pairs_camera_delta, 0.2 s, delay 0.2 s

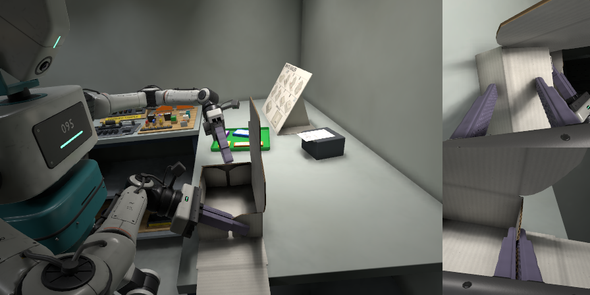R 52 191 608, 92 36 16, 0 40 -92, 3. L 25 49 795, 28 86 -42, -7 -42 -91, 64. Base. Camera 467, -10 -90 -42

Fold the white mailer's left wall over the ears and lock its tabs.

R: position x=+0 y=+0 z=+2 rotation rx=-0.5 ry=+0.3 rz=+0.1 grip=-3 | L: position x=+16 y=+18 z=-5 rotation rx=+20.8 ry=-5.6 rz=-16.5 grip=-1 | base forward=+0 left=+0 turn_left=+0.0
